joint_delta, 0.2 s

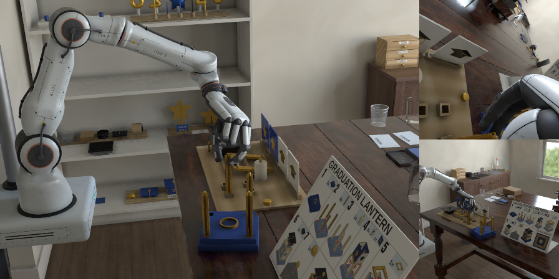R joints -16 16 102 -70 79 51, 600 -7 133, -26 -28 -93, 72 -69 1, 30, tips 22 41 176, 34 93 178, 9 93 178, -14 57 93, -30 55 85. Torso joints 531. Base. Camera 405 -1478 778, 9 93 -37, 99 -12 -4

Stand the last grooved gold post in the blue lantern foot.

R500502505500492509497t500503499i500499500m500498499r500500500l500500500
